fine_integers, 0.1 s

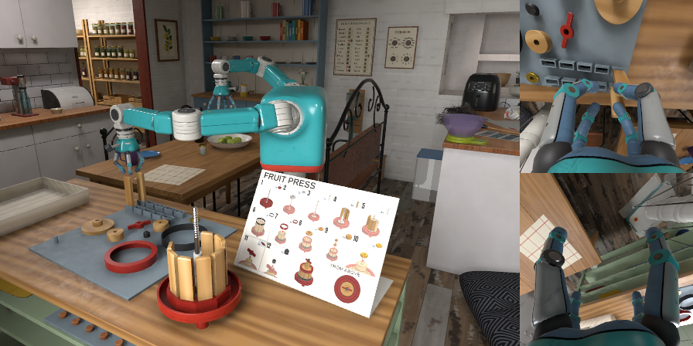R 394 -280 319, 0 0 -100, 0 100 0, 126, tips 0 -73 123, 72 0 123, 0 72 123, -72 0 123. L 593 328 187, -1 -1 -100, 87 49 -1, 32, tips 0 22 123, 23 0 123, 0 -23 123, -23 0 123. Base. Camera -121 1615 632, 16 -94 -31, -99 -17 0
39354,-28016,31858,7,-31410,13,12610,0,-7257,12321,7239,0,12327,0,7238,12328,-7239,0,12327,59277,32767,18699,15931,27075,-184,3195,0,2231,12317,2323,0,12334,0,-2304,12260,-2291,0,12321,0,0,0

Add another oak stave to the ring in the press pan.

39388,-28048,31836,9,-31409,1,12610,0,-7253,12323,7235,0,12329,0,7235,12329,-7235,0,12329,61772,30358,17557,17233,26228,-85,3212,0,2279,12317,2384,0,12358,0,-2336,12296,-2349,0,12304,-1,1,-1
